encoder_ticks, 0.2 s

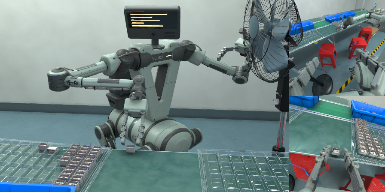R joints 47 85 -51 131 -149 90 91, 513 -485 43, 56 -59 -58, -73 -69 0, 41. L joints 51 45 -12 116 -68 87 -11, 469 107 220, 10 -88 -47, -97 -20 16, 116. Torso joints 202. Camera 1359 -1088 555, -74 59 -32, 62 78 -1
2588,3018,1470,3534,355,3078,3082,41,2625,2562,1912,3365,1272,3033,1921,116,202

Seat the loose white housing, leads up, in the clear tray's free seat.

2584,3019,1467,3532,350,3072,3085,41,2625,2562,1912,3365,1272,3033,1921,116,202
